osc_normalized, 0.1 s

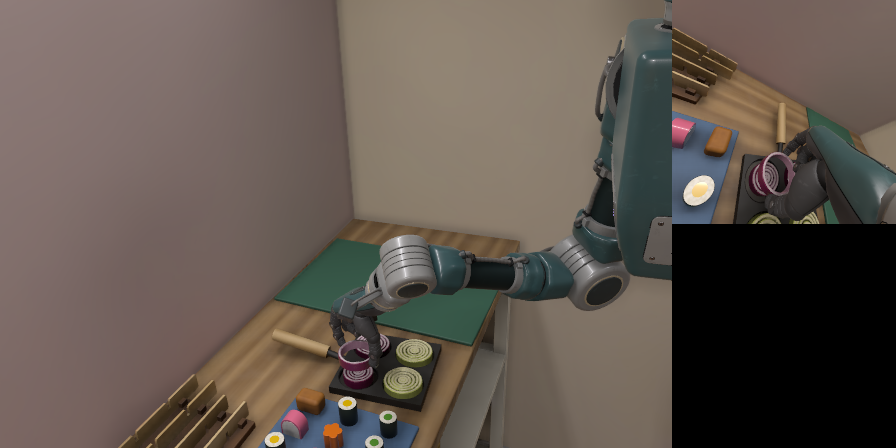R 454 -61 65, 1 -2 -100, 91 -42 2, 39, tips 15 9 124, 15 84 125, 7 43 72, -10 40 65, -21 39 58. Base. Camera 149 622 660, 38 -82 -43, -92 -38 -9

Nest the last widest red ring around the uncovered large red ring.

[0.000, 0.005, 0.000, 0.000, 0.000, 0.000, 0.21, 0.000, 0.000, 0.000, 0.000, 0.000, 0.000, 0.000, 0.000, 0.000, 0.000, 0.000, 0.000, 0.000, 0.000, 0.000, 0.000, 0.000, 0.000]
